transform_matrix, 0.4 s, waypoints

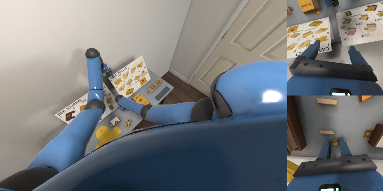R 474 35 16, -1 -1 -100, -63 78 0, 31. L 643 81 337, 0 0 -100, 0 100 0, 94. Base. Camera 90 -23 951, 43 -17 -89, -37 -93 0
right matrix: -0.780 -0.626 -0.007 0.474 -0.626 0.780 -0.006 0.035 0.009 -0.001 -1.000 0.016; gripper: 0.031
left matrix: -1.000 0.000 -0.001 0.643 0.000 1.000 0.000 0.081 0.001 0.000 -1.000 0.337; gripper: 0.094
base: 0.000 0.000 0.000

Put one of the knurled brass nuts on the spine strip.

right matrix: -0.780 -0.626 0.001 0.474 -0.626 0.780 -0.010 0.035 0.006 -0.008 -1.000 0.014; gripper: 0.001
left matrix: -1.000 0.000 0.000 0.642 0.000 1.000 0.000 0.080 0.000 0.000 -1.000 0.337
